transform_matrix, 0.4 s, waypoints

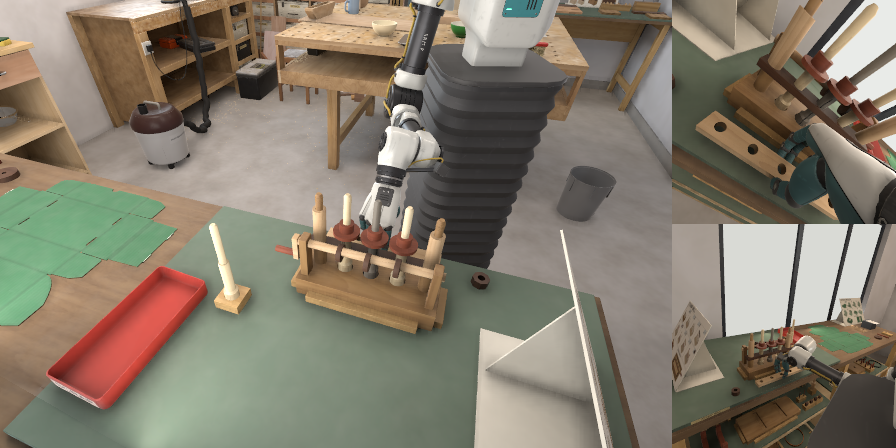R 442 -325 47, 0 -1 -100, 95 -33 1, 26, tips 15 26 124, 23 68 125, 6 68 125, -10 43 56, -22 42 51. Base. Camera 1037 -431 607, -76 0 -65, -1 100 1
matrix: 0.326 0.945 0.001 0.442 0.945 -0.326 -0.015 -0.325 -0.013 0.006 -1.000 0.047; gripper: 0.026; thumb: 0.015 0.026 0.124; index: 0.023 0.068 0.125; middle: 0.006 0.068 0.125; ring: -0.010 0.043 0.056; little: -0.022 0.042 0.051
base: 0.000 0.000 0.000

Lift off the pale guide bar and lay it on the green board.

matrix: 0.318 0.948 0.001 0.441 0.948 -0.318 -0.013 -0.324 -0.012 0.005 -1.000 0.033; gripper: 0.011; thumb: 0.016 0.039 0.121; index: 0.023 0.062 0.124; middle: 0.006 0.061 0.123; ring: -0.011 0.043 0.056; little: -0.021 0.042 0.051
